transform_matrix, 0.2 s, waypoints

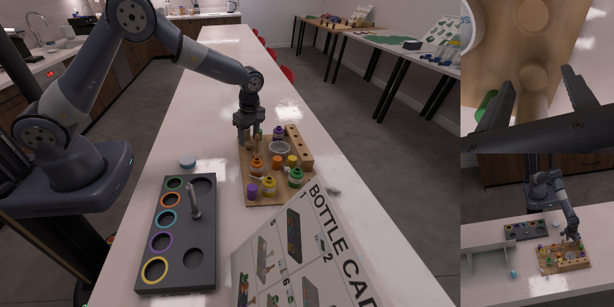R 613 138 57, 0 0 -100, -85 -53 0, 56. Base. Camera 527 -490 508, 2 77 -63, 100 -6 -4
matrix: 0.529 -0.849 -0.001 0.613 -0.849 -0.529 0.000 0.138 0.000 0.001 -1.000 0.057; gripper: 0.056
base: 0.000 0.000 0.000

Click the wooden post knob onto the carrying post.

matrix: 0.529 -0.849 -0.001 0.616 -0.849 -0.529 0.000 0.140 0.000 0.001 -1.000 0.046
